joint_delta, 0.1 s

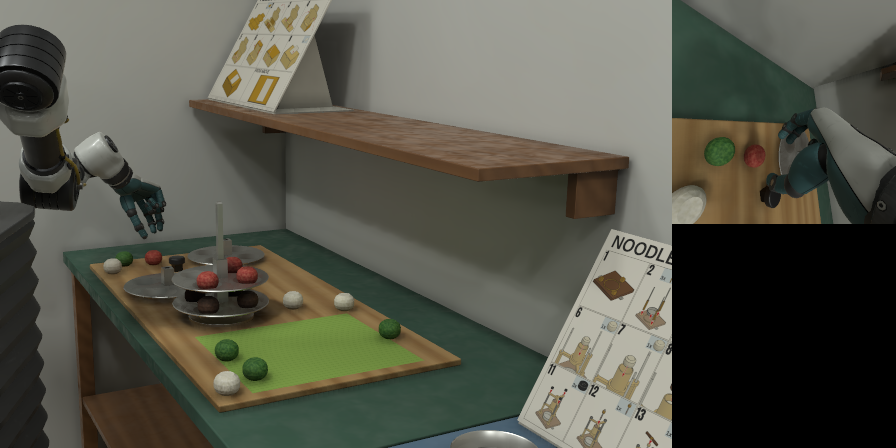R joints 46 -8 46 -40 -64 21, 659 -240 92, -10 -38 -92, 97 -26 0, 52, tips 15 13 124, 24 80 125, 7 80 125, -9 40 66, -21 39 59. Torso joints 388. Base. Camera -1296 -576 540, 98 -4 -22, -4 -100 1

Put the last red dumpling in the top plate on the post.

R501509430485557546490t500505500i500495500m500495500r500499500l500500500 B500500500
